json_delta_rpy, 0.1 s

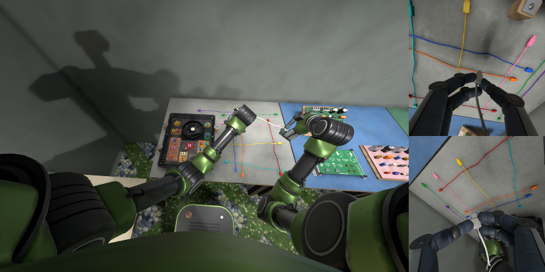R 499 -345 234, 32 26 -91, -87 47 -17, 7, tips 0 -14 129, 12 10 131, -12 10 131. L 582 -172 100, 5 -20 -98, 98 21 1, 0, tips 0 11 147, 12 -9 144, -12 3 138. Base. Camera 102 3 792, 52 3 -85, 6 -100 0

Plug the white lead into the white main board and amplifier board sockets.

{"right": {"position": {"x": 1.3, "y": 4.6, "z": -26.5}, "rotation": {"roll": 2.2, "pitch": 0.8, "yaw": -1.4}, "grip": 0.00}, "left": {"position": {"x": 8.1, "y": -0.5, "z": 26.3}, "rotation": {"roll": 5.1, "pitch": -3.2, "yaw": -3.0}}}
